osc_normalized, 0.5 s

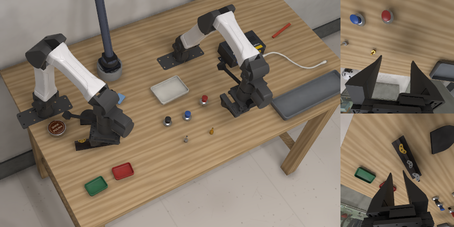R 302 -218 83, 0 1 -100, -82 58 1, 28. L 398 295 113, -5 0 -100, 2 100 0, 75. Camera 1123 -580 1583, -44 36 -82, 51 85 10

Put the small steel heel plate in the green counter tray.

[-0.177, 0.138, -0.082, -0.023, -0.007, 0.441, 0.25, 0.000, 0.000, 0.000, 0.000, 0.000, 0.000, -1.00]
